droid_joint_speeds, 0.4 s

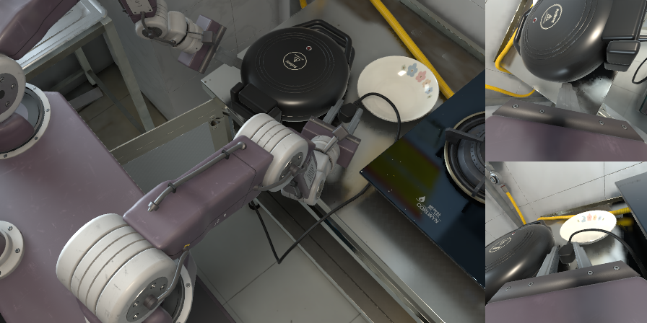R joints -10 102 66 164 57 11, 637 -25 629, 85 39 -37, 37 -92 -13, 34. L joints 19 80 91 126 32 -44, 547 238 623, 55 -27 -79, -83 -23 -51, 0. Torso joints 783. Camera 81 -485 1729, 25 41 -88, 77 -63 -8

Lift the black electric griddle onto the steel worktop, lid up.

[0.00, -0.01, 0.01, 0.00, 0.00, 0.00, 0.77, 0.00, -0.01, 0.01, 0.00, 0.00, 0.00, 1.00, -0.014]
